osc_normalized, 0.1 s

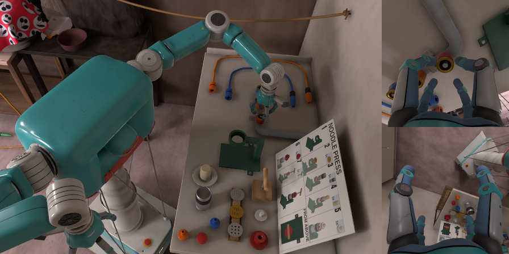R 328 -329 376, 0 0 -100, 0 100 0, 126, tips 0 -73 123, 72 0 123, 0 72 123, -72 0 123. L 449 513 105, 1 0 -100, 56 -83 1, 50, tips 0 32 123, 31 0 123, 0 -31 123, -31 0 123. Base. Camera 659 -439 1147, -32 54 -78, 85 52 1

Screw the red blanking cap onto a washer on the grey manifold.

[0.000, 0.000, 0.000, 0.000, 0.000, 0.000, -1.00, 0.000, 0.000, 0.000, 0.000, 0.000, 0.000, 0.000, 0.000, 0.000, 0.000, 0.000, 0.000, 0.002, -0.062, 0.131, 0.000, -0.001, 0.118, 0.16, 0.000, 0.000, 0.000, 0.000, 0.000, 0.000, 0.000, 0.000, 0.000, 0.000, 0.000, 0.000, 0.000, 0.000, 0.000]
